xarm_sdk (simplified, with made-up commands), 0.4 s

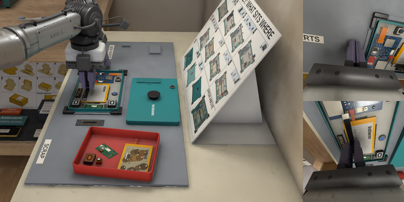R 552 109 49, 0 0 -100, 99 16 -1, 9. L 546 269 27, 29 4 -95, 14 -99 0, 1. Base. Camera 850 -690 518, -13 84 -53, 99 16 1
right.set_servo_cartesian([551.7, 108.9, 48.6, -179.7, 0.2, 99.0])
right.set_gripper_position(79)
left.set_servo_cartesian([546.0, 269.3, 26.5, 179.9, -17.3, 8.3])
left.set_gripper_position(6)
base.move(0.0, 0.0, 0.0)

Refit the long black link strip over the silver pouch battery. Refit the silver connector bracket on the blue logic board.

right.set_servo_cartesian([572.6, 111.6, 43.8, -180.0, 0.2, 98.9])
right.set_gripper_position(0)
left.set_servo_cartesian([545.8, 269.4, 26.4, 179.9, -17.3, 8.3])
left.set_gripper_position(4)
base.move(0.0, -0.1, 0.0)
